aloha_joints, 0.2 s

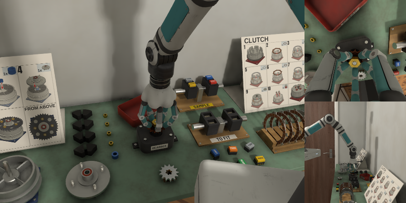R joints -35 47 99 0 34 169, 507 315 98, 0 0 -100, -69 -72 0, 36, tips 0 -26 146, 25 -8 146, 15 21 147, -15 21 147, -25 -9 147. Torso joints 821. Base. Camera -124 272 664, 79 8 -61, 13 -99 4
[-0.612, 0.815, 1.726, 0.002, 0.601, 2.941, 0.23, 0.000, -0.026, 0.146, 0.025, -0.008, 0.146, 0.015, 0.021, 0.147, -0.015, 0.021, 0.147, -0.025, -0.009, 0.147, 0.821, 0.000, 0.000, 0.000]

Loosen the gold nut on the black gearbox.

[-0.612, 0.816, 1.724, 0.001, 0.601, 2.941, 0.21, 0.000, -0.024, 0.146, 0.025, -0.008, 0.146, 0.013, 0.019, 0.147, -0.013, 0.019, 0.147, -0.022, -0.008, 0.147, 0.821, 0.000, 0.000, 0.000]
